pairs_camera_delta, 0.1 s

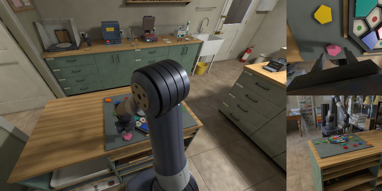R -98 230 676, 0 75 66, 88 -32 36, 62. Base. Camera 1532, 0 -75 -66

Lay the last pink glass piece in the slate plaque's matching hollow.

position x=+0 y=+1 z=+1 | base forward=+0 left=+0 turn_left=+0.0
